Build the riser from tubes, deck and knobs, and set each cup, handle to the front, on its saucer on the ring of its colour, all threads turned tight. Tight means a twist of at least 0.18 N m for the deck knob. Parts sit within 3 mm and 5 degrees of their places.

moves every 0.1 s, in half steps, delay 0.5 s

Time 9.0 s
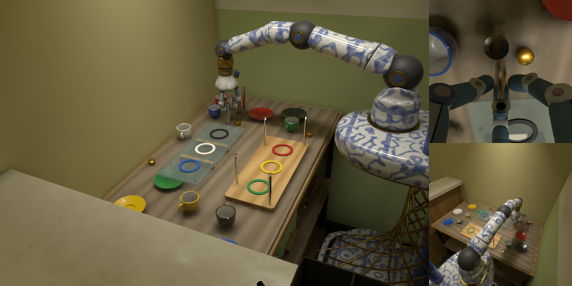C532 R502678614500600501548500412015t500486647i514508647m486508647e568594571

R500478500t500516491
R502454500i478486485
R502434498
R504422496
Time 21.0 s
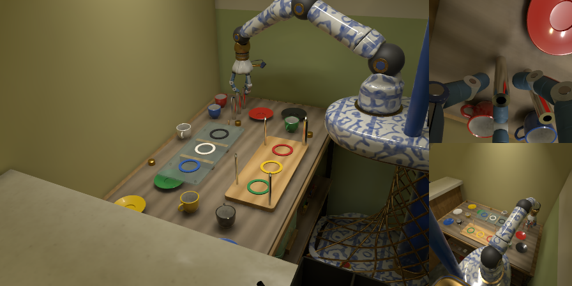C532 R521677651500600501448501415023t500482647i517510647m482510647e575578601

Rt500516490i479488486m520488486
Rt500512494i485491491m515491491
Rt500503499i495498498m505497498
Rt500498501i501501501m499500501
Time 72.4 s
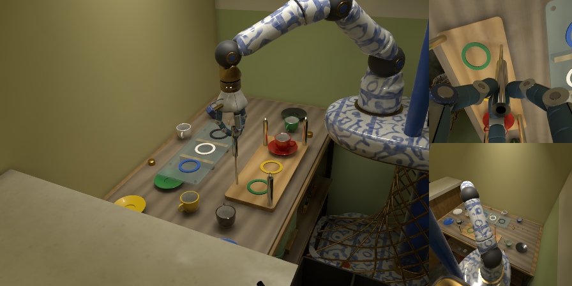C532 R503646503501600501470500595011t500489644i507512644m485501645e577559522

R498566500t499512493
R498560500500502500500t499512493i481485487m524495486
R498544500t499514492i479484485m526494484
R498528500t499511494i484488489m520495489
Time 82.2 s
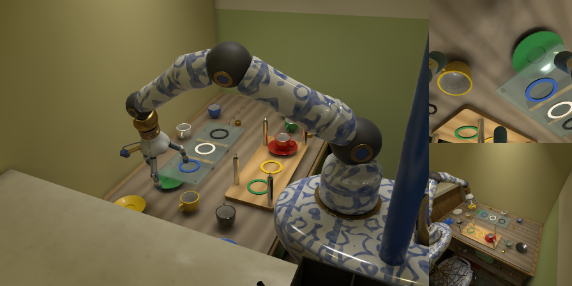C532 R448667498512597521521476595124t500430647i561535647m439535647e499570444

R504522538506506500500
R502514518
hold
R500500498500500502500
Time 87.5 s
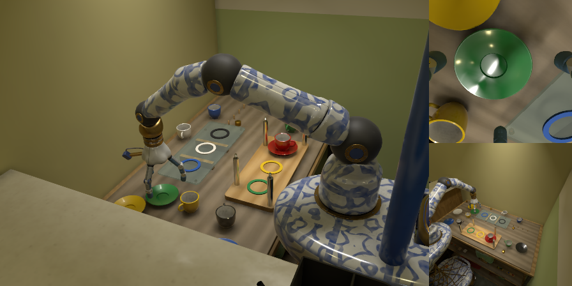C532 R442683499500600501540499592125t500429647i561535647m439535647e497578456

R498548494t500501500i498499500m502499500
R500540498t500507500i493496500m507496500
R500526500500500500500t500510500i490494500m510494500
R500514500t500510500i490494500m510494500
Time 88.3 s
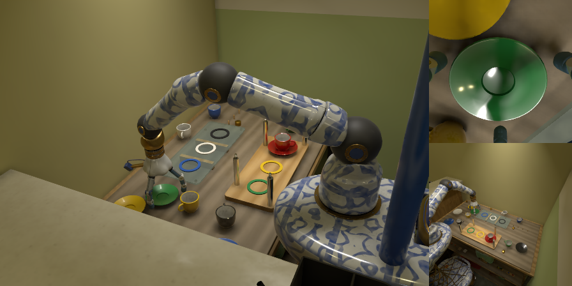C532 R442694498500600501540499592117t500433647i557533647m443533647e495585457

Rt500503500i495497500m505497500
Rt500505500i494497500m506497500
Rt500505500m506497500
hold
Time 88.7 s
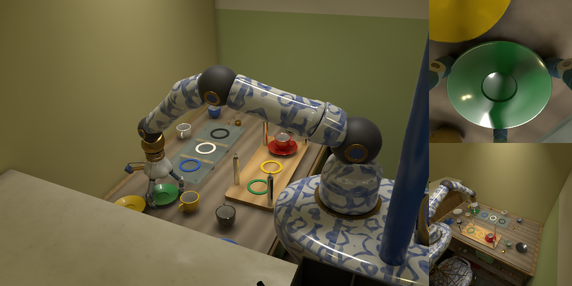C532 R442695498500600501540499592104t500435647i550529647m450529647e494585457

hold
hold
R502498500
hold
hold
R500498500
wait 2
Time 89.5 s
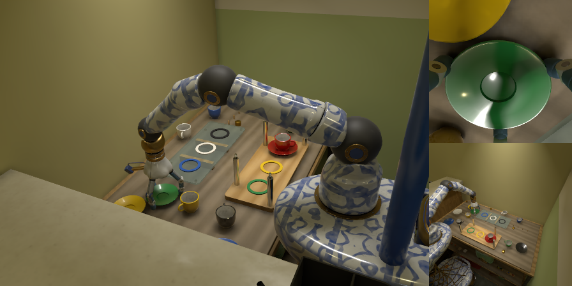C532 R442695498500600501540499592100t500438647i548528647m452528647e495585457

hold
R502476500
R506452500
R522428500
R540414500498498500500
R560412500498496500500
R576420501500496500500
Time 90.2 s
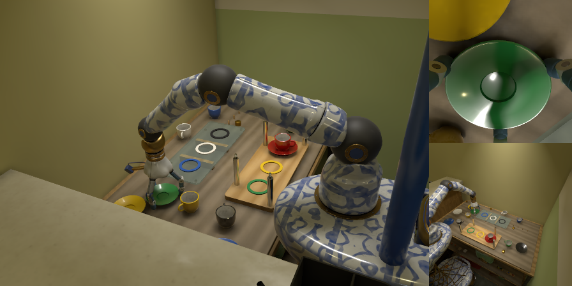C532 R442695498500600501540499592100t500438647i548528647m452528647e495584457

R588430501500496498500
R596438501500494498500
R598446503500494498500
R602452501500496498500
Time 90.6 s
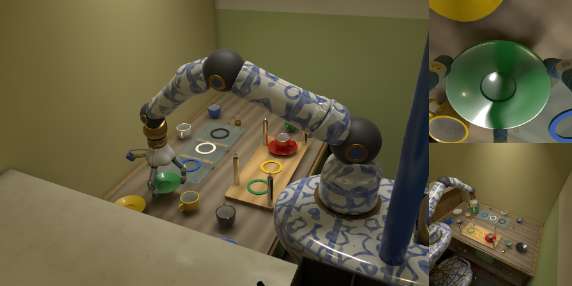C532 R448678498500600501539499592100t500438647i548528647m452528647e503568455

R604460501498496498500
R608464501498494496500
R610470503
R610476503500496498500
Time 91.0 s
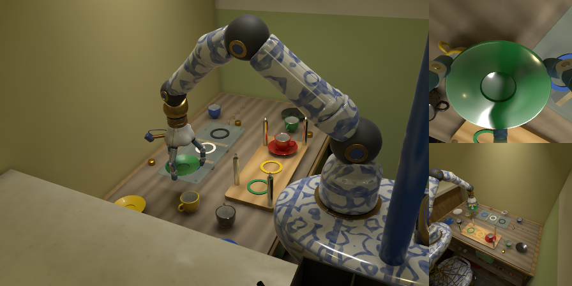C532 R467664498499600501535499594100t500438647i548528647m452528647e517551452

R612484501500494498500
R610494501500494498500
R596512501
R578532503500498498500
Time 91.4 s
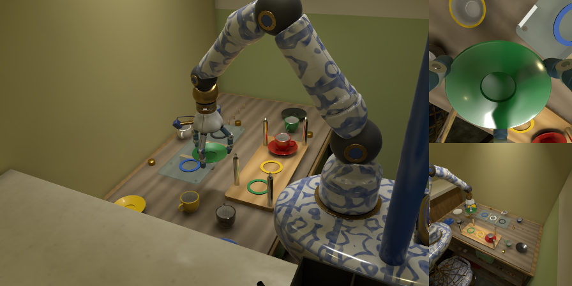C532 R490656498500600501532499595100t500438647i548528647m452528647e534540449

R546552502500498498500
R518568500500498498500
R504586500
R502594500
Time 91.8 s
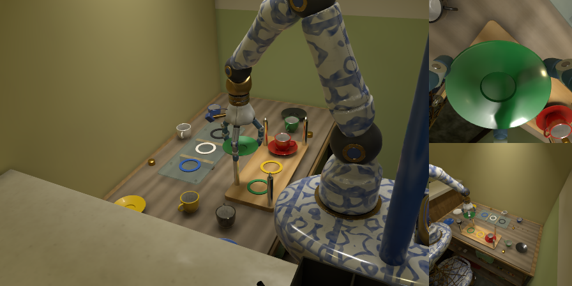C532 R514653498499600501528499596100t500438647i548528647m452528647e547534448

R502578500
R500552500
R500526500
hold
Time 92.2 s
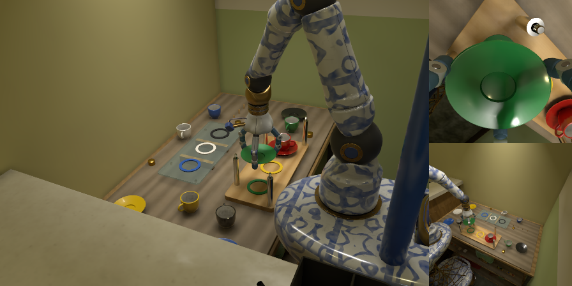C532 R522666498500600501527499596100t500438647i548528647m452528647e540539456

hold
hold
R500512500498500500500
R498526498
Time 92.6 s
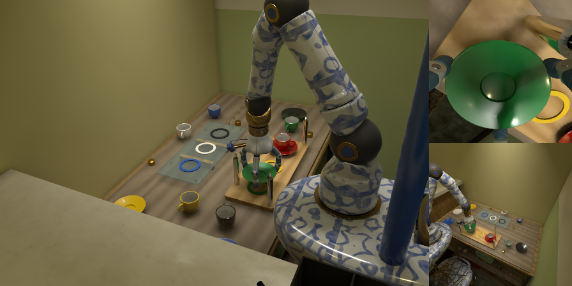C532 R522681498500600501527499596100t500438647i548528647m452528647e533545465

R498532500
R500532500
R500526500
R500516500t500502500i497499500m504499500
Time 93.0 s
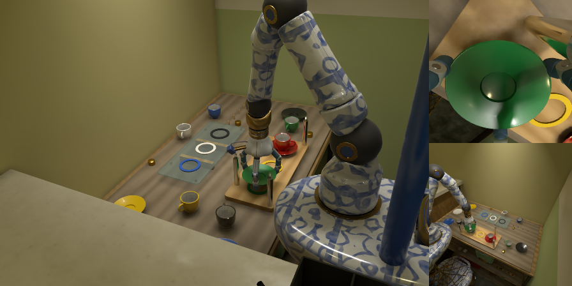C532 R522682498500600501527499596100t500438647i548528647m452528647e533546466

R500506500498500500500t500501500i499500500m501500500
R500502500t500499500i501500500m499500500
Rt500498500i501501500m498500500
Rt500498500i502501500m498501500
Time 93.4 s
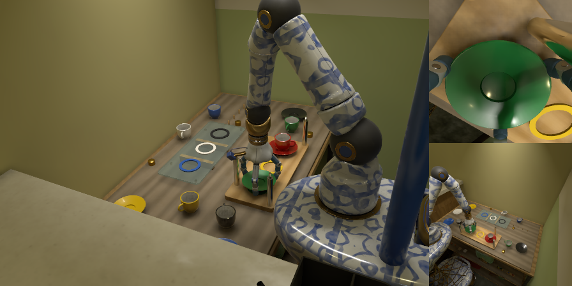C532 R522689498500600500527500596100t500438647i548528647m452528647e530550472

Rt500497500i503501500m498501500
Rt500495500i507504500m494504500
Rt500493500i509505500m491505500
Rt500497500m492505500
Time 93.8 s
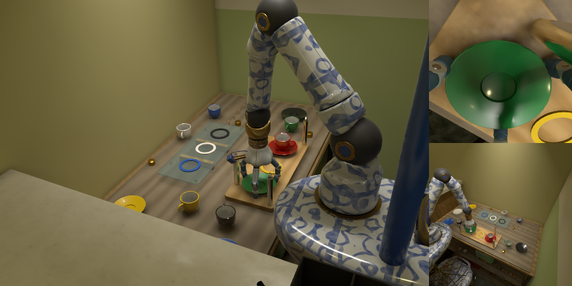C532 R522691498500600499526501596101t500437647i549528646m451528646e530551473

hold
hold
hold
hold
hold
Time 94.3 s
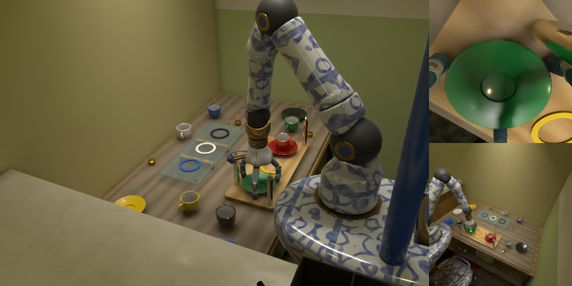C532 R522691498500600499526501596117t500431647i557532647m444532647e530551473

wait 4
R502478500
R502454500t500498500i502501500m498501500
R500426498
R496406500i502501500
R486398498
R472400496
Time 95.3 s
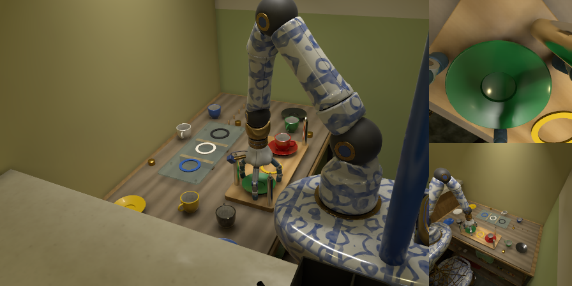C532 R522690498500600499527501596121t500431647i559534647m441534647e531550471

R444416494
R420436491
R402458489
R394478487
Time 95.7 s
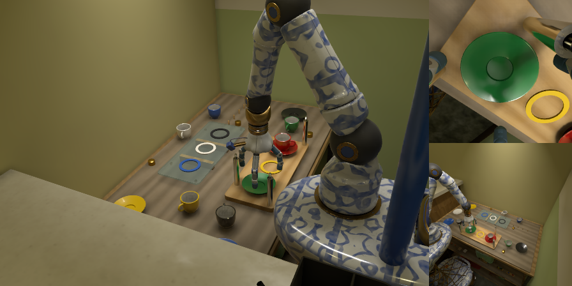C532 R521673498500600499527501596124t500429647i561535647m439535647e539540456

R392494487
R392504487502500502500
R392512487
R392518487
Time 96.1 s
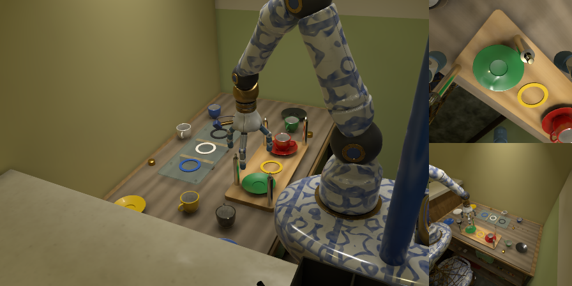C532 R508656496500600499527500596125t500429647i561535647m439535647e540537448

R392524487
R394528487
R396532487
R396534487
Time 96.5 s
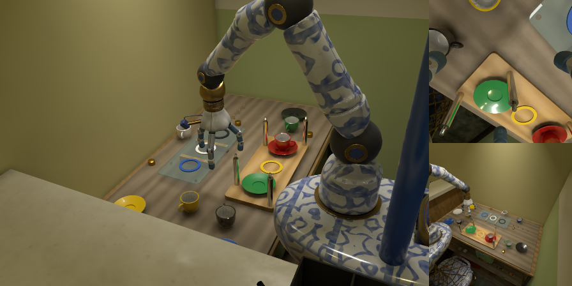C532 R485655493501600500527500596125t500429647i561535647m439535647e527543448

R396538489
R398540489
R398544489
R400546489
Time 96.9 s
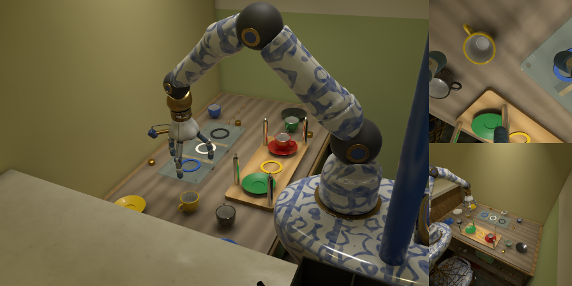C532 R461660490501600500527499596125t500429647i561535647m439535647e512555448

R404550491
R414550491
R436544494
R460536498
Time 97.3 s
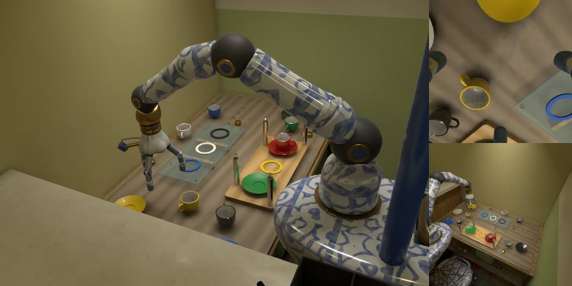C532 R439668488501600500527499596125t500429647i561535647m439535647e499572450

R480520500
hold
R500500502
hold
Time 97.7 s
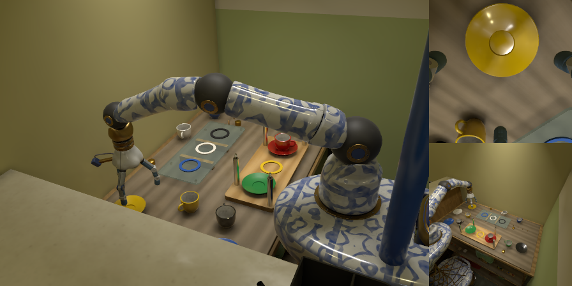C532 R420679485501600501527499596125t500429647i561535647m439535647e490596453

R500502502
R500516502
R500530502
R500542500
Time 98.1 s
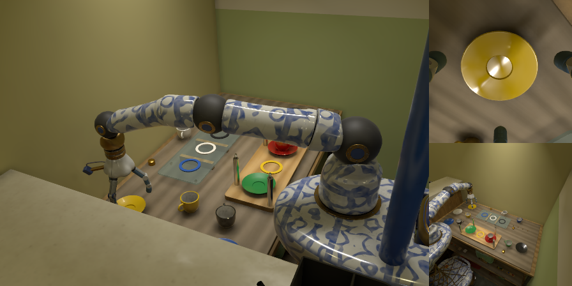C532 R416682485500600501527499596125t500429647i561535647m439535647e489602454

R500548500t500504500i498499500m502499500
R500540500t500510500i493496500m507496500
R500528500t500513500i490494500m510494500
R500514500i490494500m510494500
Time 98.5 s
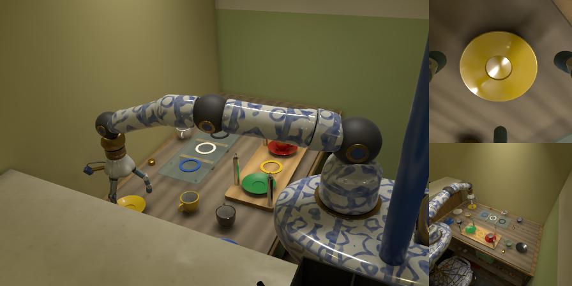C532 R416685485500600501527499596125t500429647i561535647m439535647e489604455

Rt500494500i490494500m510494500
Rt500495500i498499500m501499500
hold
Rt500505500i497499500m503499500
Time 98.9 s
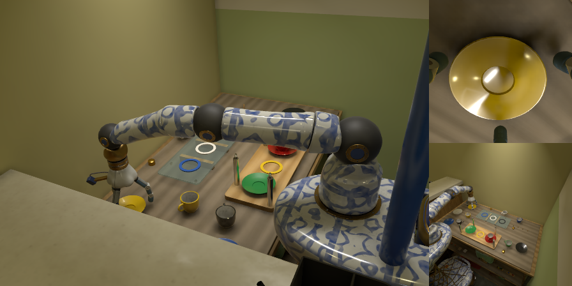C532 R416694485500600501527499596115t500435647i557533647m443533647e489610455

Ri496498500m504498500
Rt500505500i495498500m505498500
Rt500504500i496498500m504497500
hold
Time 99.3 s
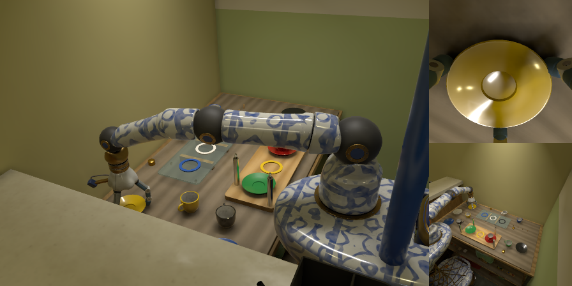C532 R416695485500600501527499596104t500435647i550528647m450528647e489610456

Ri496497500m504497500
R502496500
R502478500
R504456500
R514432504502508500500
R530416510502518500500
